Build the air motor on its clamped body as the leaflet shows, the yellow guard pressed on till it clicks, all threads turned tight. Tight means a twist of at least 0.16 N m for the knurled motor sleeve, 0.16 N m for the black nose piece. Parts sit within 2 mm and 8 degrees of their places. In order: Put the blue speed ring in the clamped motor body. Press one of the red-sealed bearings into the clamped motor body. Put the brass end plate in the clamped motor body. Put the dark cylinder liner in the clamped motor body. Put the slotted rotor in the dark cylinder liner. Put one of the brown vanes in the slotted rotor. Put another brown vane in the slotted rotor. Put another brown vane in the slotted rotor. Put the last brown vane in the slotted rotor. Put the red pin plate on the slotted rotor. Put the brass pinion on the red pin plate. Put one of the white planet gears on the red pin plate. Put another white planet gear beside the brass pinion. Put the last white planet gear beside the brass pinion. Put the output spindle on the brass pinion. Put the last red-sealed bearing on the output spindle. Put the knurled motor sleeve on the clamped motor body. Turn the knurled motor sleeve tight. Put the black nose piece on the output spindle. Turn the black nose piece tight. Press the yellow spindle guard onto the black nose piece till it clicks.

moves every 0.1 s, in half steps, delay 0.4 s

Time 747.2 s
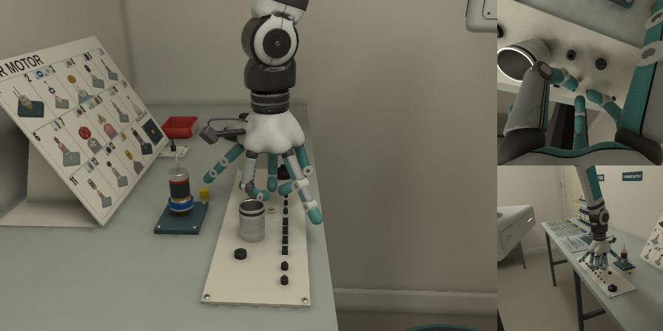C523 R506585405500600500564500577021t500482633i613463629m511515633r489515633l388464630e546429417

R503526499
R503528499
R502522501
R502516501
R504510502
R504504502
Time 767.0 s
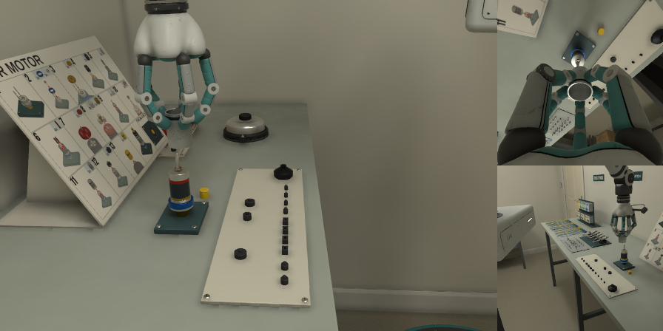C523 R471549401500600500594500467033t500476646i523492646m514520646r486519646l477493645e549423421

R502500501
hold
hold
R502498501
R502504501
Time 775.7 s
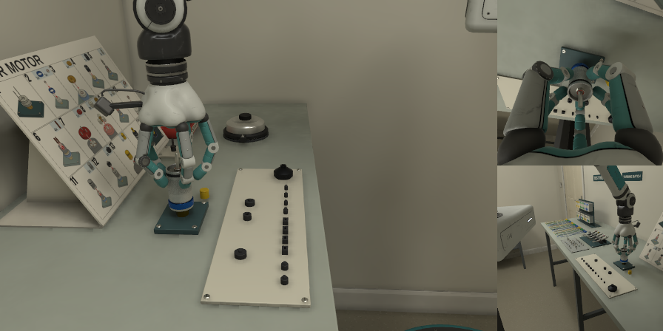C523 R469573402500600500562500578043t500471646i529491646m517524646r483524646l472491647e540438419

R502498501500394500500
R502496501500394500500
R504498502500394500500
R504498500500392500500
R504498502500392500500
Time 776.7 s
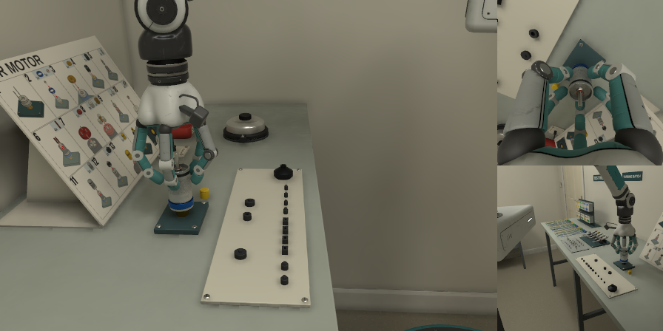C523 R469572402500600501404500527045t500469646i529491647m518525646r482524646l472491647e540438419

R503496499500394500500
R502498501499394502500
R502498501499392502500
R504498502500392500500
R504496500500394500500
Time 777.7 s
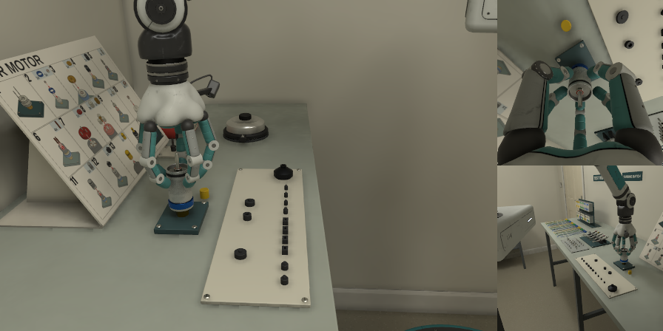C523 R469572402500600500513500401045t500469646i529491647m518525646r482524646l472491647e540438419

R504496502500430500500
R502496501500470500500
hold
hold
R504498502500458500500t500501500i498500500r500499500l501500500
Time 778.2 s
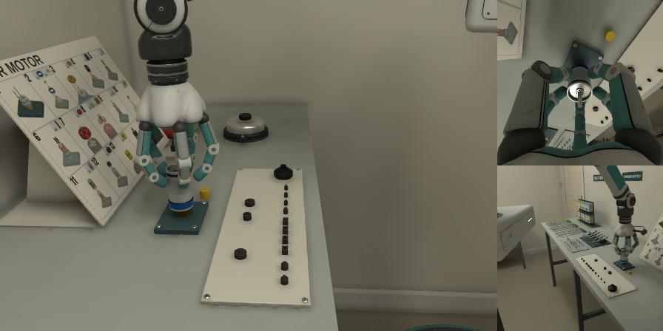C523 R469572402500600500588500453045t500469646i529491647m518525646r482524646l472491647e540438419

R502498501500418500500t500504500i495501500m498497500r502496500l505501500
R503498499500434500500t500505500i495502500m497496500r503496500
R504498500500474500500t500505500i495502500r503496500l505502500
Rt500504500i496501500m497496500r503497500
Rt500502499i496501498m498498499r502497499l504502498
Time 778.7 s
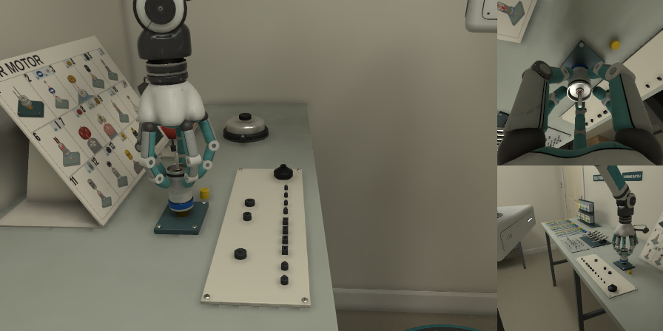C523 R469572402501600500598499478044t500470646i528491647m518525646r482524647l472491647e540438419

R504498502t500507497i489504495m495492496r507492495l511504495
Rt500511494i483506491m491487492r510486491l517506491
R504496502499504502500t500512494i482506490m490486491r511485490l518507490
R504496502499540502500m491487492r511486491
R502496501500580500500
R502496501500602500500m491488493l518505491
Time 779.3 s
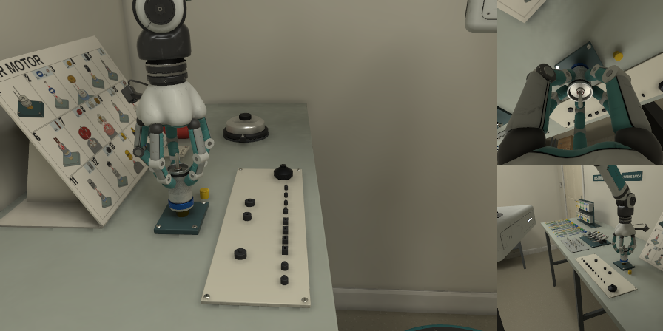C523 R469573402501600500600499498034t500475646i524492647m515520646r485520646l476492647e540438419

R504496502500606500500r509486492
R504496502500608500500
R504496502500608500500
R504496502500606500500
R504496502500606500500
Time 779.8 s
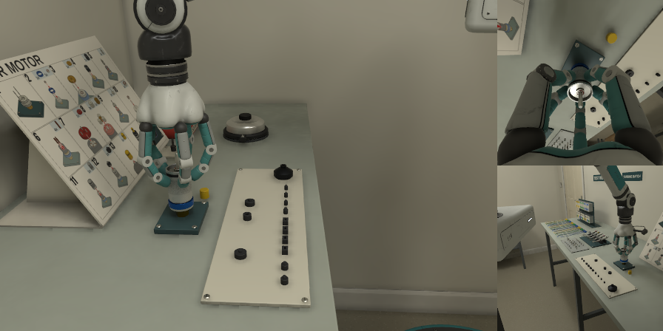C523 R469573402500600500583500444033t500475646i523492646m515519646r486520646l477493646e540438419

R504496502500608500500
R504496502500608500500
R504496502500606500500
R504496502500606500500
R504496502500608500500
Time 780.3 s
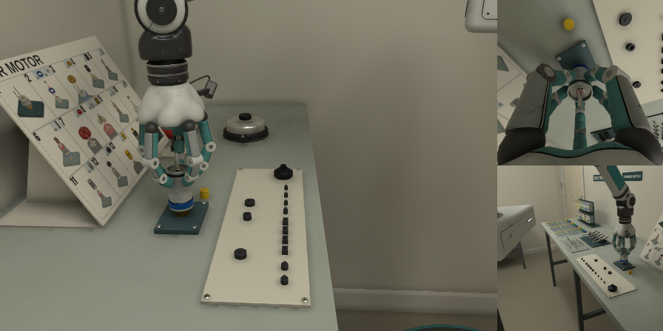C523 R469573402500600500499500400033t500476646i523492646m515520646r486520646l477493646e540438419

R504496502500608500500i483506491m490488493r509485492l518504491
R504496502500606500500
R504496502500606500500
R504496502500608500500
R504496502500608500500
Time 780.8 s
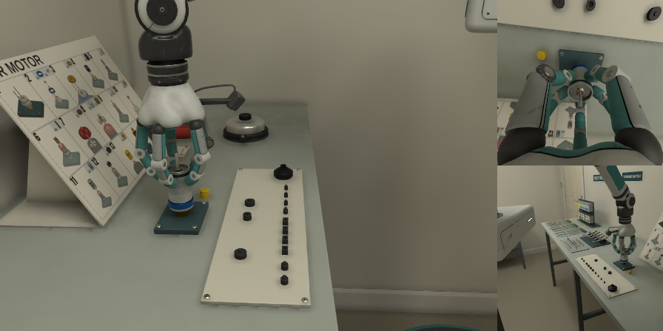C523 R469573402500600500416500446033t500476646i523492646m515520646r486520646l477493646e540438419

R504496502500608500500
R504496502500606500500
R504496502500606500500
R504496502500608500500
R504496502500608500500
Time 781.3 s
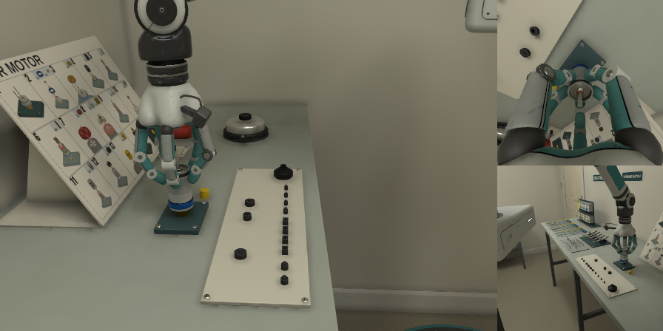C523 R469573402500600500408500540033t500476646i523492646m515520646r486520646l477492646e540438419

R504496502500608500500
R504496502499606502500
R504496502499606502500
R504496502500608500500
R502496501500608500500
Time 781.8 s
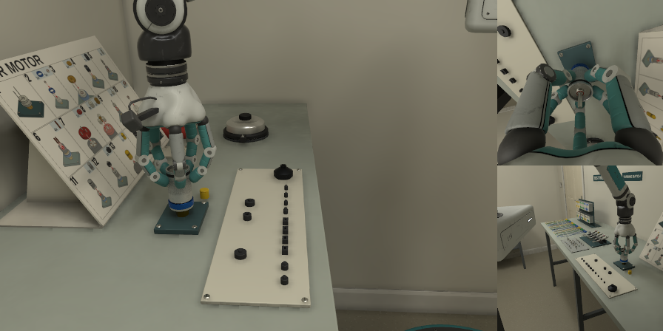C523 R469573402500600500483500599033t500475646i523492646m515520646r486519646l477492646e540439419

R502496501500608500500
R504496502500584500500i483507491m490489493r508485492l518504491
R502496501500542500500
hold
hold
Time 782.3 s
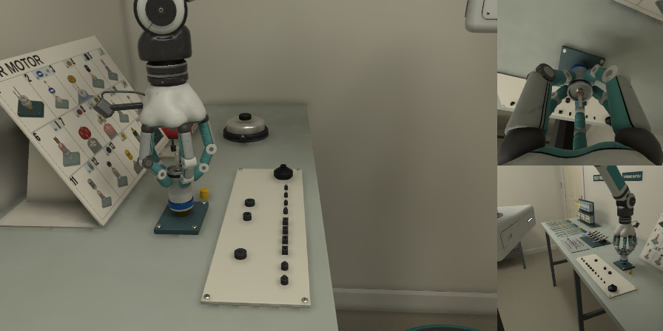C523 R469573402500600500573500569033t500475646i523492646m514519646r486519646l477492646e540438419

Rt500509496i487504494m493491495r507489494l514503494
Rt500503499i495501498m498497498r503496498l505501498
Rt500499500i501500500m501500500r500501500l499500500
hold
Rt500499500i501500500m500501500r499500500
Rm500501500r499500500l500500499
Rt500497500i502499500m501502500r498502500l498499500
Rm502502499r498502499l497499499
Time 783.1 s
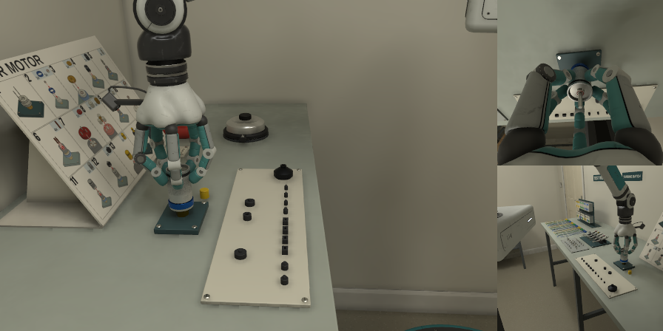C523 R469573402500600500589500546036t500474646i525492647m515521646r484520647l476491647e540439419

Rt500498500l498499500
Ri502499500m501501500r499502500l498500500
R504498502500492500500t500499500i502499500m501501501
R504498502500456500500
R504498502500418500500r500501500l499500500
R504498500500398500500
R504496500500394500500
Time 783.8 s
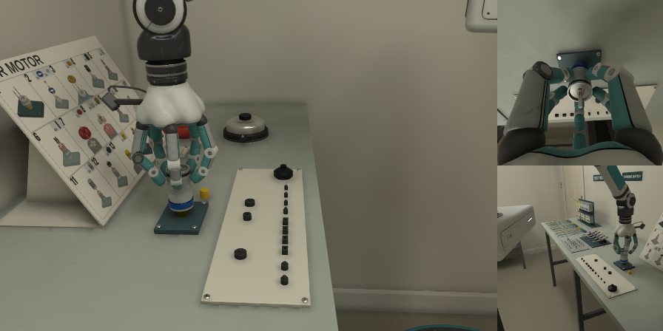C523 R469573402500600500589500546042t500471646i527491647m517524645r482523646l473490646e540439419

R502496501500392500500
R502498501500392500500
R502498501500394500500
R502498501498394499500
R502496501498394499500
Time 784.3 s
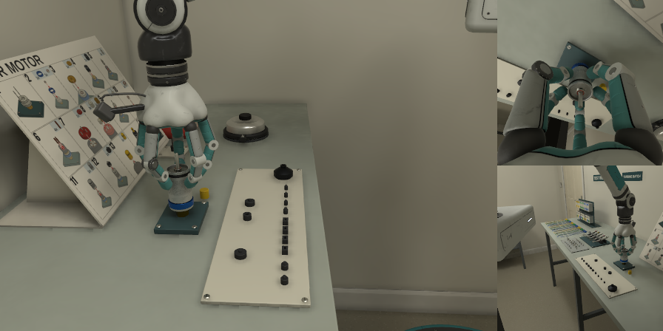C523 R469573402500600500547499588044t500470646i529491647m517524646r482524646l472490646e540438419

R504498502500392500500
R504498502499392502500
R504498502500394500500
R502496501500394500500
R503496499500392500500
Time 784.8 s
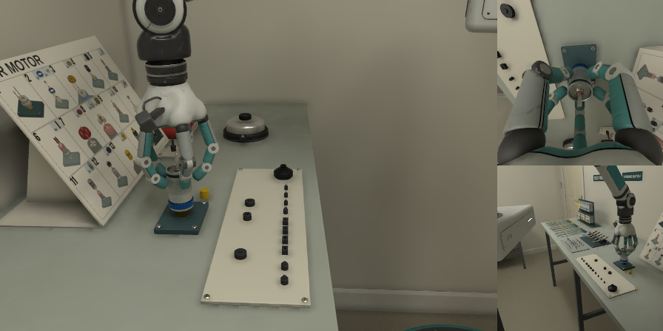C523 R469573402500600500444500583044t500470646i529491647m517524646r482524646l471490646e540439419

R502496501500392500500
R502498501500394500500
R502498501500394500500
R504498502500394500500
R504498502500394500500
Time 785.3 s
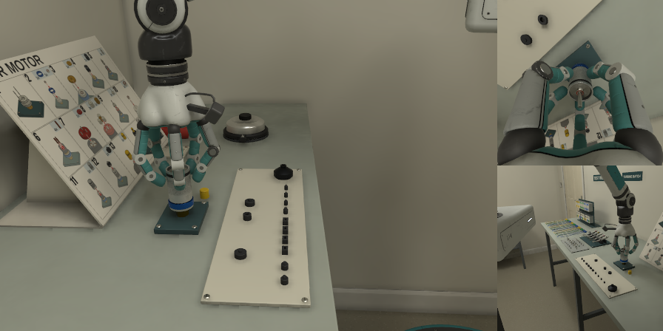C523 R469573402500600500400500499044t500470646i529491647m517524646r482524646l471490646e540438419

R504498502500394500500
R503496499500392500500
R503496499500392500500
R502498501500394500500
R504498502500394500500
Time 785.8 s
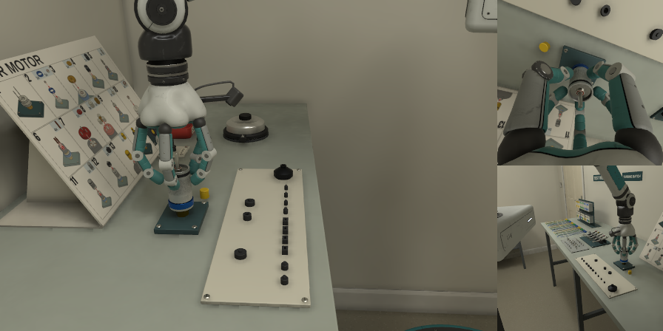C523 R469573402500600500445500416044t500470646i529491647m517524646r482524646l471490646e540438419

R504498502500392500500
R502498501500392500500
R502498501500394500500
R502496501500426500500
R504496500500468500500
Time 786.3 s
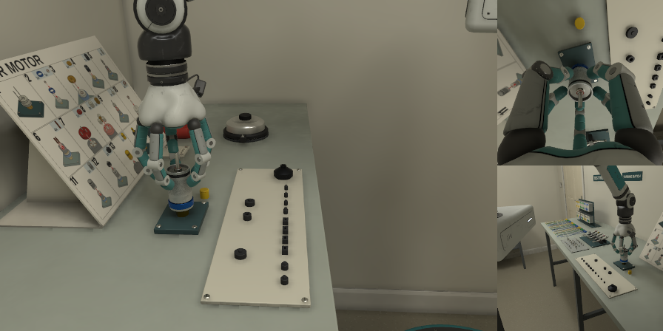C523 R469573402500600500539500408044t500470646i529491647m517524646r482524646l471490646e540438419

hold
hold
R502498501499456502500i499500499
R502498501499416502500t500504500i495502499m498497500r503498500l504502500
R502498501500434500500i495502500m498496500r503497500
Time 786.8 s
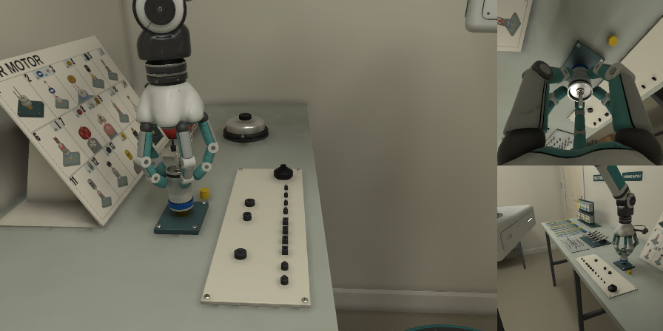C523 R469572402500600500591500458044t500470646i529491647m517524646r482524646l471490646e540438419

Rt500505500m497496500l504502500
R504498502500496500500t500504500i496501500m497496500r503496500l504501500
Rt500501499i498500499m499499499r501499499l502500499
Rt500504498i493502497m496495497r504495498l507502497
Rt500508496i489504494m494491494r506492495l512504494
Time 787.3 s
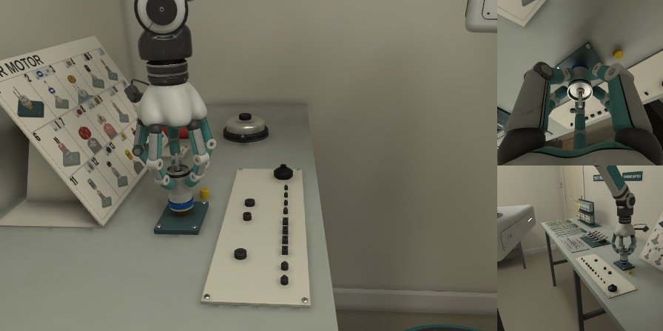C523 R469573402500600500600500497040t500473646i526492646m516522646r483523646l474491647e540438419

R502498501500506500500i488504494m493490495r507491495l512504494
R502496501500540500500m494491495
R504496502500580500500
R504496502500602500500t500508496i488504494m493491495r506491495l512504494
R504496502500606500500t500510496i486505493m492489494r507489494l514504493
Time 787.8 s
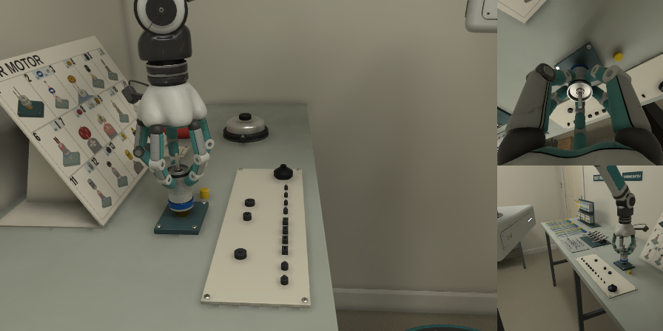C523 R469573402500600500600500498034t500475646i523492646m514520646r485520646l476492646e540438419

R502496501499606502500t500511495i484506492m491487493r508487493l517505492
R502496501499608502500m491487492r509487492
R504496502500608500500
R502496501500606500500
R502496501500606500500r508486492l517504491
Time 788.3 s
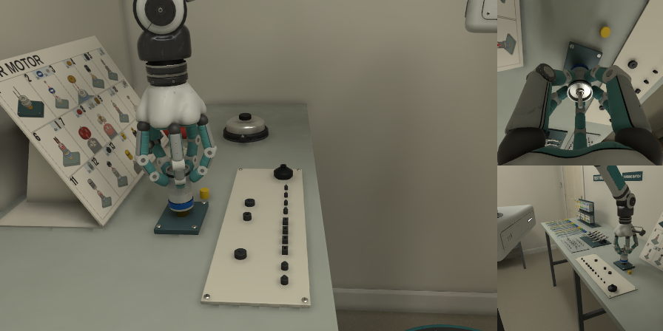C523 R469573402500600500570500429033t500476646i523493646m514520646r486520646l476493646e540439419

R504496502500608500500
R504496502500608500500
R504496502500606500500
R504496502500606500500
R504496502500608500500
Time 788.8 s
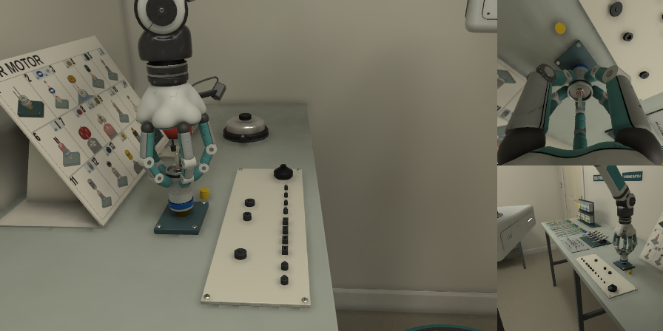C523 R469573402500600500479500402033t500476646i523493646m515519646r486520645l477493646e540438419

R504496502500608500500
R504496502500608500500
R504496502500606500500
R504496502500606500500
R504496502500608500500
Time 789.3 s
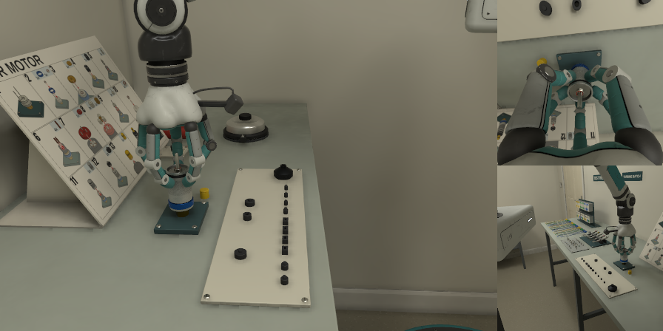C523 R469573402500600500407500463033t500476646i523493646m514520646r486520645l477493646e540438419

R504496502500608500500
R504496502500608500500
R504496502500606500500
R504496502502606501500
R504496502502608501500
